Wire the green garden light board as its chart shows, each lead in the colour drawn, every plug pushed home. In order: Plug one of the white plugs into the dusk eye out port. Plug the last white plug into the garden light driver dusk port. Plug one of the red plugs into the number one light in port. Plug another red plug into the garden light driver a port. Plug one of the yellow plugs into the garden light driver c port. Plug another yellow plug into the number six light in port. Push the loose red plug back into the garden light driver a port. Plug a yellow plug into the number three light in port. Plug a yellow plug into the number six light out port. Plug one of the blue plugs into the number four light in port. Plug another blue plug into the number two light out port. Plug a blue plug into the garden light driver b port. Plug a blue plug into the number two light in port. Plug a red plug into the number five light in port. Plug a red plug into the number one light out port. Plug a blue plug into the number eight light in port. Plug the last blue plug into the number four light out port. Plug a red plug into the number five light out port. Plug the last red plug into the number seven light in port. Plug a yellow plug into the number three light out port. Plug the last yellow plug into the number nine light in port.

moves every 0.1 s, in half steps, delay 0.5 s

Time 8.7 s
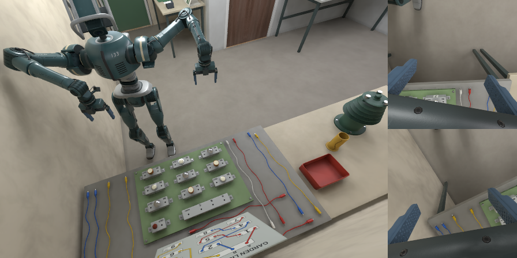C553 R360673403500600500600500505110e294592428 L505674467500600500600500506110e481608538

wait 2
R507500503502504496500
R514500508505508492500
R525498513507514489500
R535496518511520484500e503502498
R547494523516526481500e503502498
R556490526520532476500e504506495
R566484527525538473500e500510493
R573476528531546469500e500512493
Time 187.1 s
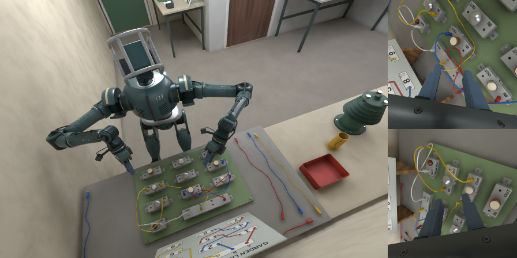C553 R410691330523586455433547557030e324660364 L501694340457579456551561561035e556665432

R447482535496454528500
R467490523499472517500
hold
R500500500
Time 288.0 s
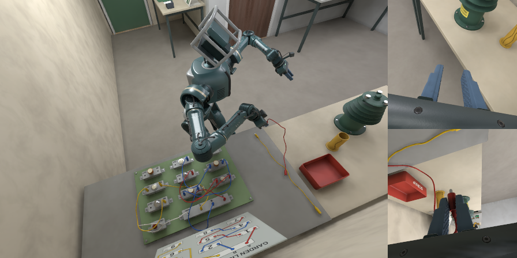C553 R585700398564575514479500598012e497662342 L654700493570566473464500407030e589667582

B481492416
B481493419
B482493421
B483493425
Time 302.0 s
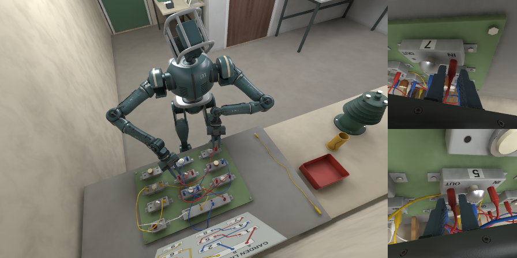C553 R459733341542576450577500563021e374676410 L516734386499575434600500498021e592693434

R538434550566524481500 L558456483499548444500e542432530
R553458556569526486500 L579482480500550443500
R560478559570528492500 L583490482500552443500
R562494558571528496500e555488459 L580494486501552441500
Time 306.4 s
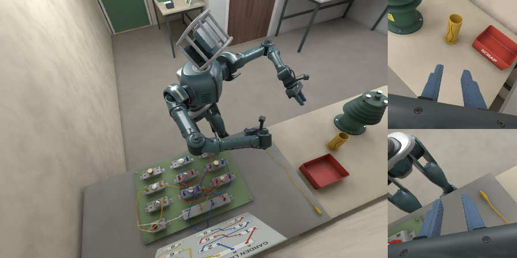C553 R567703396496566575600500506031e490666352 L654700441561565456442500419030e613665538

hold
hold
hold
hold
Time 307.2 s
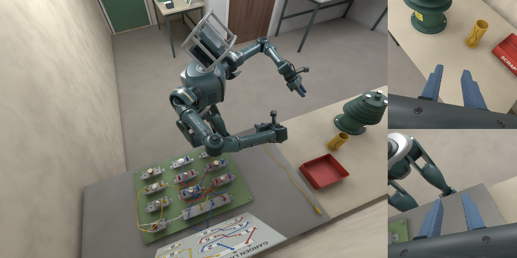C553 R578703402488566574599500516031e510666350 L661700456566565463451500413030e608665550

R528604537e536550532
R523598530500500500500e532544532
R517590520
R509574511
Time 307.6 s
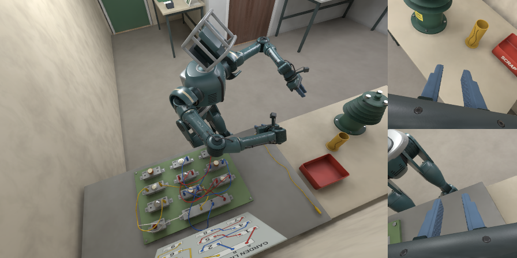C553 R581712405488566574599500516031e512669351 L661700456566565463451500413030e608665550

R503542505
R501516502
hold
hold
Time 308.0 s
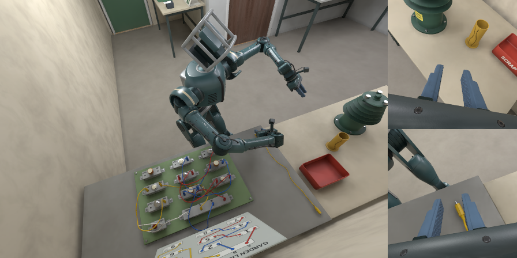C553 R586733412487565575599500517031e520680357 L661700456566565463451500413030e608665550

R500512500500502500500
R501524502500504500500
R501532502
R501530502
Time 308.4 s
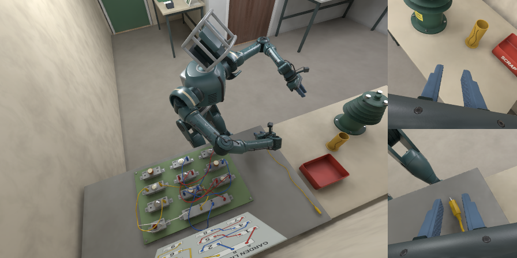C553 R587741413487566575599500516031e522686361 L661700456566565463451500413030e608665550

R500524500
R500516500
R499510498
hold
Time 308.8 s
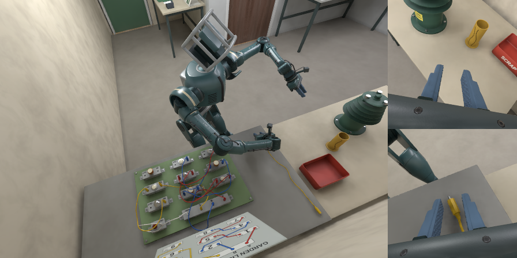C553 R587744414489566575599500515031e521687361 L661700456566565463451500413030e608665550

hold
R500506500500500500469
hold
R500506500
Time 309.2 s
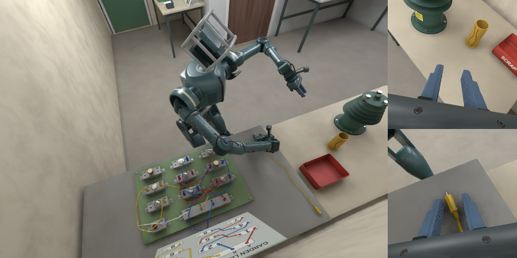C553 R587748414489565575599500515031e522690362 L661700456566565463451500413030e608665550

hold
hold
hold
R501500502
R501470502498500497500e494476487
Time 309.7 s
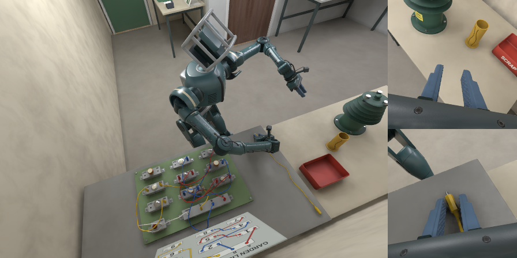C553 R587748414489565575599500515018e522690363 L661700456566565463451500413030e608665550

R501436502495498489500e489456474
R503424498490490469500e475448464
R505434497485482448500e463454459
R508444498480476437500e460456461
R508450498476472435500
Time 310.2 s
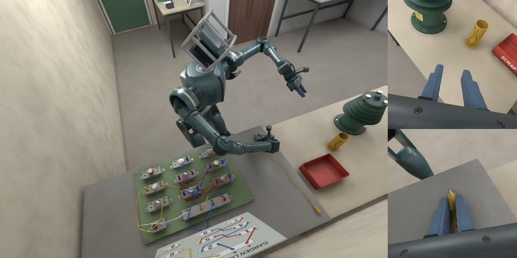C553 R587748413489565575599500515012e522690362 L661700456566565463451500413030e608665550

R509456499471470438500
R509460499468470440500
R508462498463470443500
R508462498459470445500e484450489
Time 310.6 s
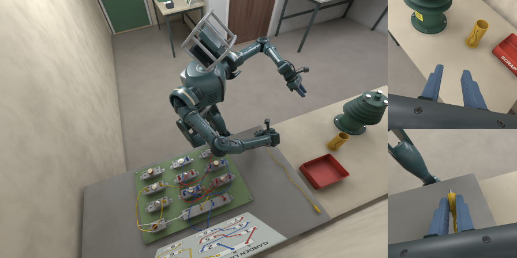C553 R588735413498572570596481522012e517681356 L661701456566566463451500413030e608665550

R508460498457468449500e486444492
R508460498453468451500e492446498
R508460498451468455500e494446501
R508456498449468459500
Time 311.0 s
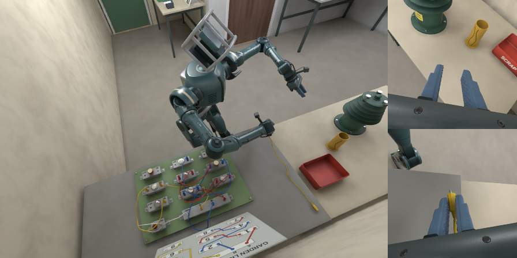C553 R589726413520580556572449548012e511673350 L661700456566565463451500413030e608665550

R508452498445470464500
R508450498444470466500
R507446500445474473500
R506446501450478477500e506440522
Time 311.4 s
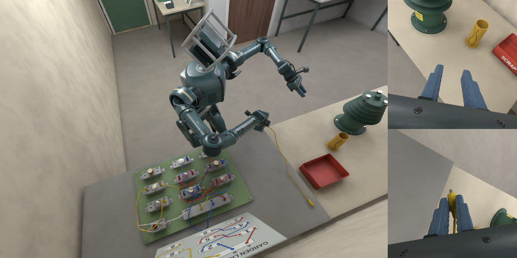C553 R591718413538583539541446574012e508662349 L661701456566566463451500413030e608665550

R504464500470486486500
hold
hold
R500500500500500500500
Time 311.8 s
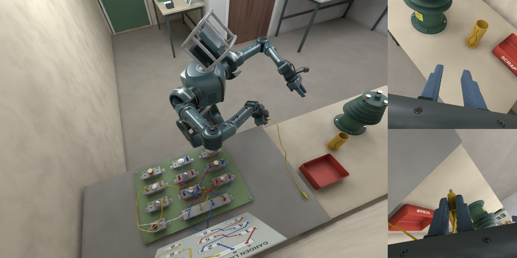C553 R593707412558580516506477597012e508651351 L661700456566565463451500413030e608665550

hold
hold
hold
hold
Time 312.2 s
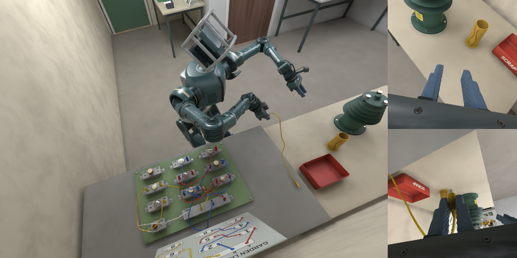C553 R593700412565576504493500600012e509643354 L661700456566565463451500413030e608665550

B500500499
B499497494
B497492484
B495486471
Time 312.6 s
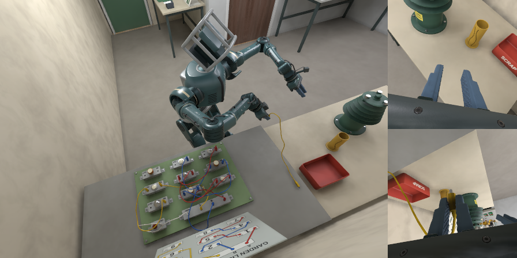C553 R593700412565576504493500600012e509643354 L661700456566565463451500413030e608665550

B493481460
B491476449
B489471441
B487468433
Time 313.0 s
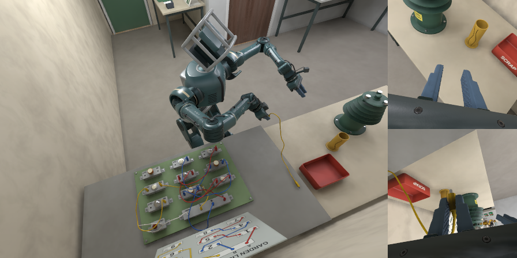C553 R593700412565576504494500600012e508643354 L661700455566565462450500413030e608665549

B486466428
B485465425
B485463423
B485463423
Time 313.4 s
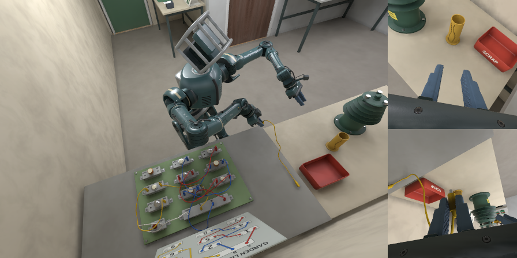C553 R582700401565576498503500600012e489643350 L653701437562566457443500418030e609665533

B485465426
B486468431
B488471437
B490474445
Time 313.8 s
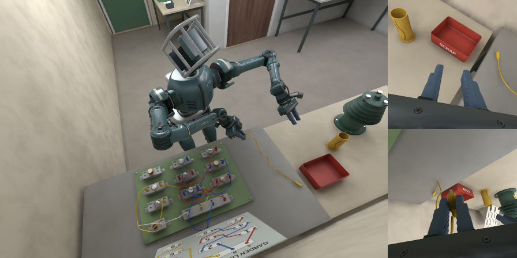C553 R550700377563576484525500597012e451643348 L627701397551566444426500433030e607665503

B492478454
B494483465
B496489477
B498495489
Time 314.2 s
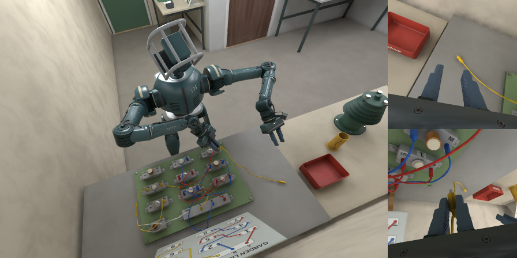C553 R514700362559576471545500589012e412643354 L594700365538566434413500450030e597665473

hold
hold
hold
hold
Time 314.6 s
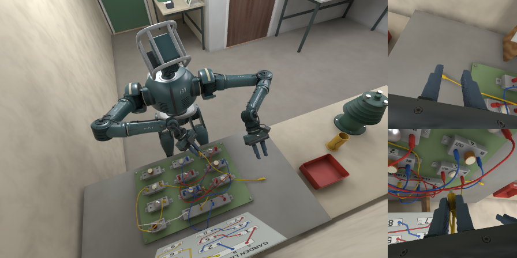C553 R490700356554575463557500582012e388643363 L569700348528565430407500463030e588665454

L510528489505478504497
L520556478510454508500
L524568474512436509500
L525562480511428507500
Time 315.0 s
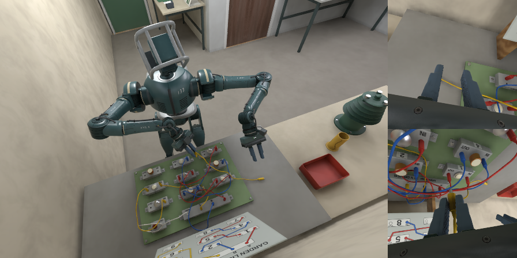C553 R487700356553576462559500581012e385643364 L566701346527565429406500465030e586665452

L523556484508424505500
L521554485506424501500e457510392
L521554485502424496500e448512396
L520558487499424491500
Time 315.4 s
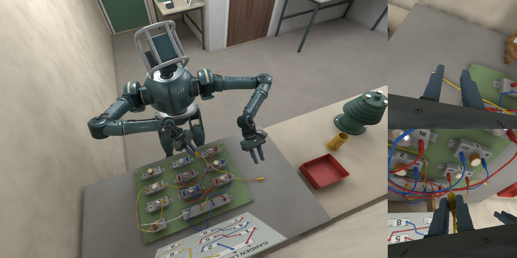C553 R487700356553576462559500581012e385643364 L568706344535569436413499451027e586665445

L519562488498428485500
L514566489497436483500
L507570493497458488500
L503568498499480494500
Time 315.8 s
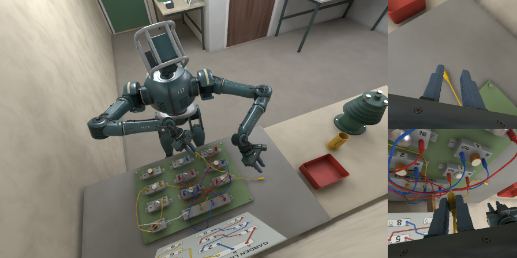C553 R487700355553576462559500581012e385643364 L573718340559574466450500413027e579666423

L503544501499494498500
hold
hold
hold
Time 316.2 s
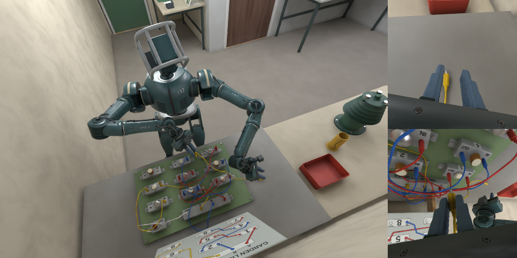C553 R487700355553576462559500581012e385643364 L576731337574568501500501400027e566673403

L500512504
L502526511500502500500
L502534511
L502530503
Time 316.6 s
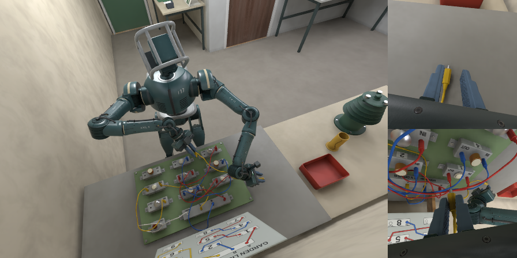C553 R487700356553576462559500581012e385643364 L577741337575565507509500400027e561679400

L500524500
L500518500
hold
hold
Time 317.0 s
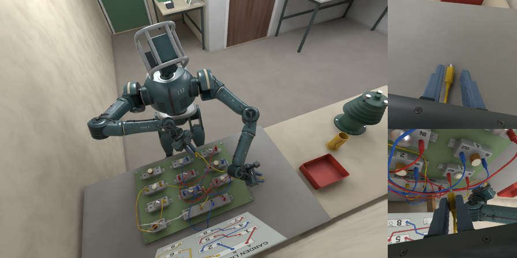C553 R487700355553576462559500581012e385643364 L577744339575565507508500400027e561680400

hold
L500506500
L500504500499502503473
hold
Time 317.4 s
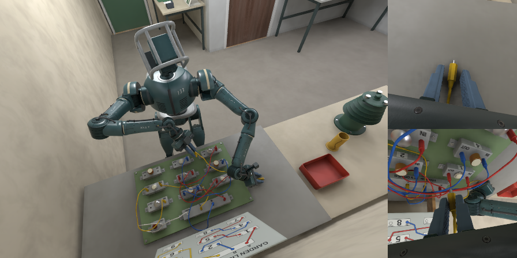C553 R487700356553576462559500581012e385643364 L577748339576565506509500400027e561683400

hold
L501504497500500500500
hold
hold
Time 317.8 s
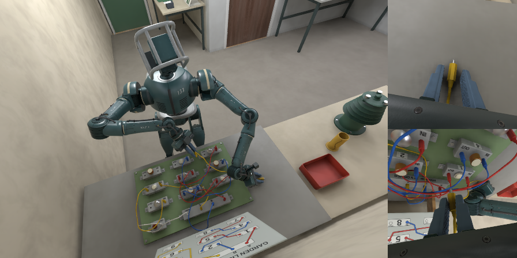C553 R487700356553576462559500581012e385643364 L577748339576565506508500400027e561683400

L500496500
L500464500
R495500496 L500422500498500501500e520454509
R472500477500498500500 L494390499490500506500
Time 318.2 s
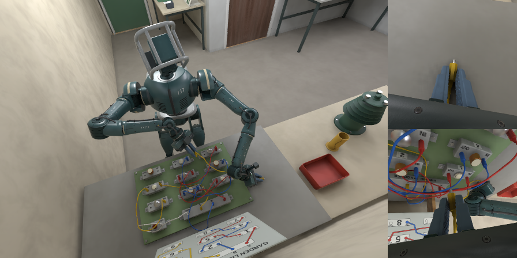C553 R487700356553576462559500581012e385643364 L577748339576565506508500400012e561682400

R446500454500494500500 L486380499483500510500
R421500433501490502500e410512518 L464380499474498516500
R411502424501488502500e405514525 L442388501469498519500
R406502419500486500500 L420400504466496521500
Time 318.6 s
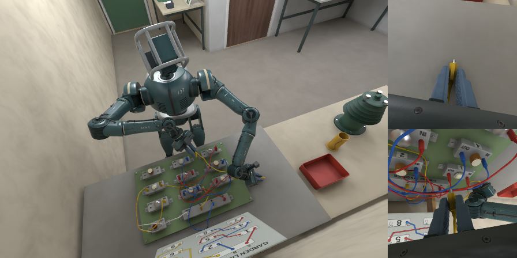C553 R487700355553576462559500581012e385643364 L577746339575565506508500400012e562681401

R406502419500484500500 L407414506465494524500
R405500418500482500500 L398420506466490528500
R404500416499482503500 L391426506468488532500e492460495
R404500416498480501500 L385438508471486532500e484444489
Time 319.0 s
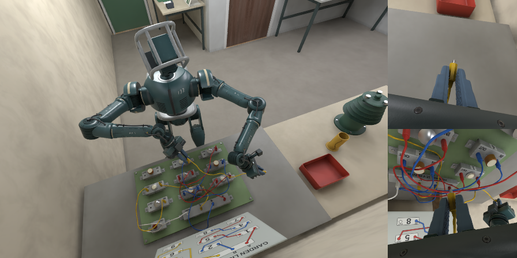C553 R475700345554576465554500584012e373645367 L572719338569572495508486401012e568669406

R405500418500480500500 L379448509472484534500e476440484
R403506419500480500500 L373462510474480535500e469454477
R407516421497482499500 L371474511477478535500e464472468
R419544430497482499500 L369488513480476536500e459492460
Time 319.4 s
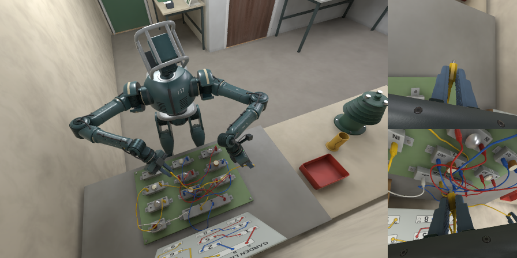C553 R455700328558576472544499590012e355652373 L552701340556580479518464408012e570663409

R434574442497484499500 L367496514482476535500e451496455
R463598466500486500500 L367502514484476531500
R484602486500490500500 L369502513484476531500
R497596499498494501500 L369500513484474531500
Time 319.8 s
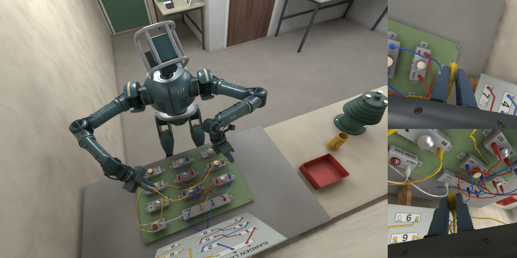C553 R434701311562576480532499595012e348659376 L527690342540586468538453421012e566652406

R500576500e506528499 L369500513484474531500
R500544500 L369504513486474530500
R500516500 L372512513487476529500e416502463
R500502500500500500500 L374524512487478529500
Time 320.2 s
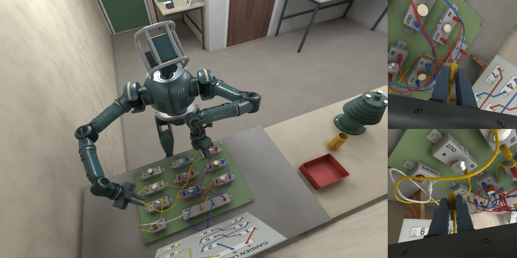C553 R423717301564576487521499598012e350668374 L499689345526589462562455436012e556650397

L376536513486480530500
L381556512487480532500
L389568510488482531500
L398582509491486531500
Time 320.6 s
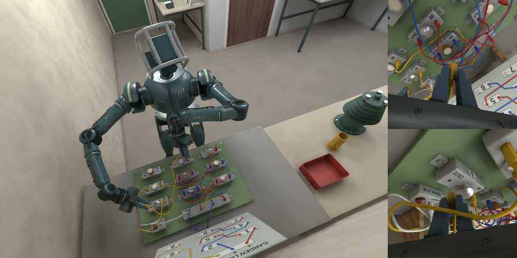C553 R422730301564576487519500598012e352675373 L472690347514589456581464454012e540651387

L408590510492488529500
L425596508494490525500
L445594506496492521500
L471588502497496514500
